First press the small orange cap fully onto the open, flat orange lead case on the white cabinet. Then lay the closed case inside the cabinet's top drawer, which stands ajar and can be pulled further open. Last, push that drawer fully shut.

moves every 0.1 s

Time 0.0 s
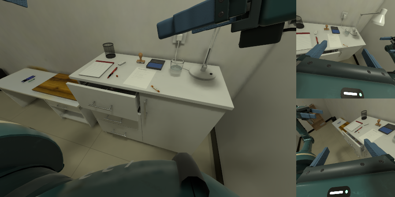C544 R510513307428538558566511574110e602547277 L433505327567542561571485431110e370549277

hold
hold
L500500500e502502505
Le504503509
L499500500e505505511
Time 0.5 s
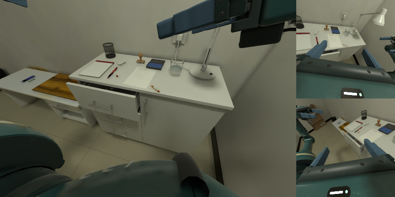C544 R510513307428538558566511574110e602547277 L433505327567542561571485431110e371550279

Le505506511
Le506504512
L500500500e507505514
L499500500e508505515
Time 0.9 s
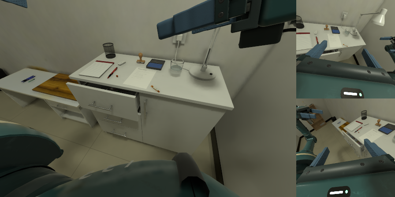C544 R510513307428538558566511574110e602547277 L433505328567542561571486431110e373552284

L499501500e510505517
Le511505518
R500500500500500500460 L500501500500499500460e513505520
R500500500500500500460 L501503504499497500460e507501510
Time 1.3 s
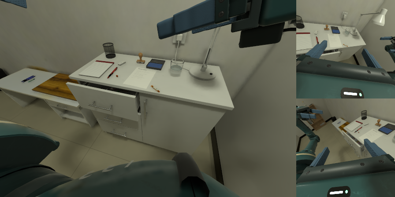C544 R510513307428538558566511574110e602547277 L433505328567542561571486431110e378554292

R500500500500500500460 L504506510497494500460e497499496
R500500500500500500460 L506511517496489500460e493499490
R500500500500500500460 L507515523495485500460e493496490
R500500500500500500460 L508518526493483500460
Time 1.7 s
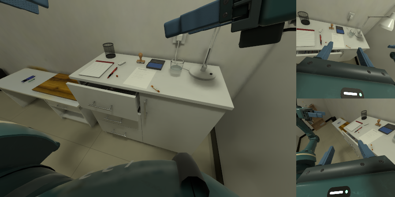C544 R510513307428538558566511574070e602547278 L435509334558546568581482444072e376553289

R500500500500500500460 L507519526493483499460
R500500500500500500466 L506517524494484499466
L506515521495486500500e493482491
L505513518496487500500e492475488
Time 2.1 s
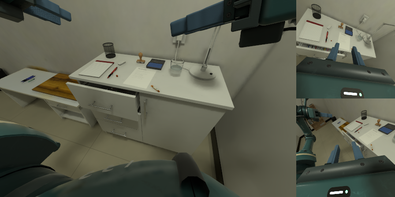C544 R510513307428538558566511574034e602547278 L438517344541553575591478466036e373546284

Re501500500 L504514518496488499500e497483496
L503514517495488499500e507497516
L504514517495488499500e516508530
L505516520495486500500
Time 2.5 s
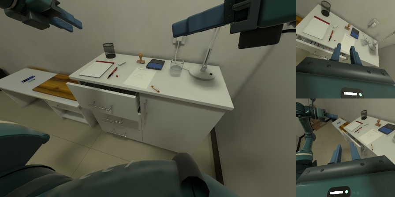C544 R510514307428538558566511574027e602547277 L440523352528558577596475484029e375544289

L506519522494484500500
L507520524493483500500
L507521524493482500500e523502528
L506522523494482500500e518495520
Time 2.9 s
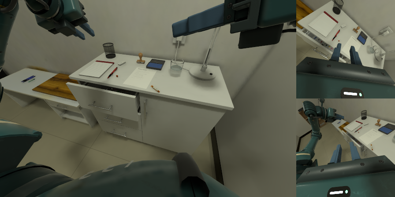C544 R510514307428538558566511574027e602547277 L442530360511564576597475507029e385547303

L505521522494483500500e515492516
L505521522493483500500e516489516
L505522522493483500500e517489516
L505522521494483499500e517489515
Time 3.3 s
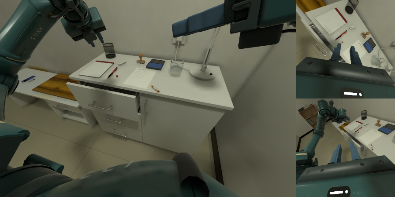C544 R510514307428538558566511574027e602547277 L445540371490572569590478537029e392542310

Re500500500 L505522521494483499500e518489514
L505522521493482500500e520488514
L505523520493483500500e520488513
L505523519494483500500e522488513
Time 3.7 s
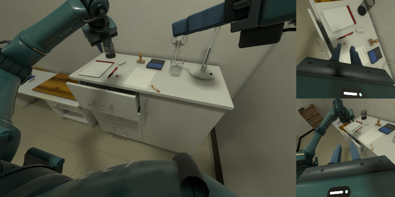C544 R510513307428538558566511574027e602547277 L448549380473578556577482561029e401537316

L504523519494483499500e524488513
L504524519494483499500e526492513
L504524518494483500500e530500514
L503525517493483500500
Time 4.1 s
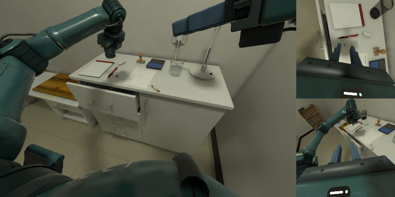C544 R510513307428538558566511574027e602547277 L449559388461583540559489580029e412534322

L502526516493483500500
L501527515494483500500
L501527514494484500500
L499529514496487499500
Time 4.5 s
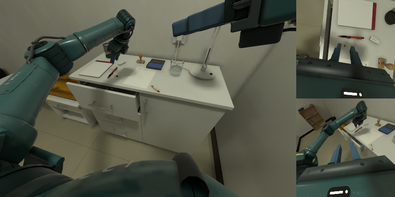C544 R510513307428538558566511574027e602547277 L450571395453586520537498593029e427537326

L498530513498492500500
L496526509499496500500
L496519505
L496511503
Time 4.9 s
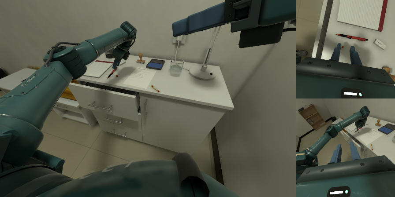C544 R510513307428538558566511574027e602547277 L449582398452587514529500596029e434541328

L498504501
hold
hold
L498509498
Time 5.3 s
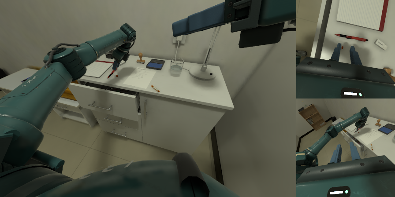C544 R510513307428538558566511574027e602547277 L449583399452587515529500596029e433541327

L497517496
L496520496
L498516497
L499514498
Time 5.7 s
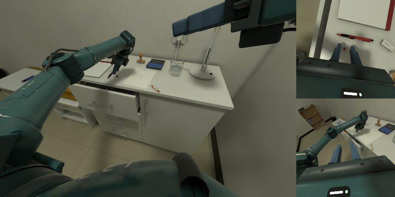C544 R510513307428538558566511574027e602547277 L447590397452587515529500596029e430545327

L500511500
L500509500
L500508500
L500505500
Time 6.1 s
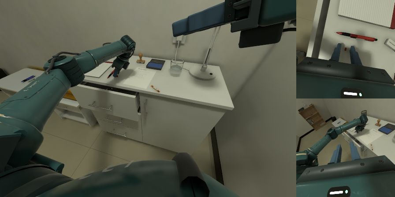C544 R510513307428538558566511574027e602547277 L447594397452587515529500596029e430547327

hold
hold
hold
L500502500
L500503500
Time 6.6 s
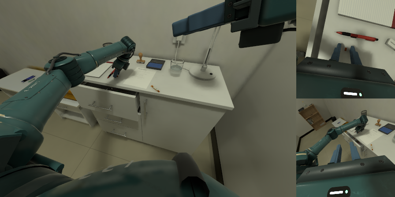C544 R510513307428538558566511574027e602547277 L447595397452587515529500596029e430548327

hold
L500501500500500501500
hold
hold
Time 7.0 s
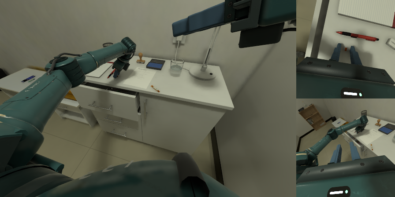C544 R510513307428538558566511574027e602547277 L447596397452586515529500596029e431548327

L500502500
L500503500
hold
hold
L500502500
L500504500
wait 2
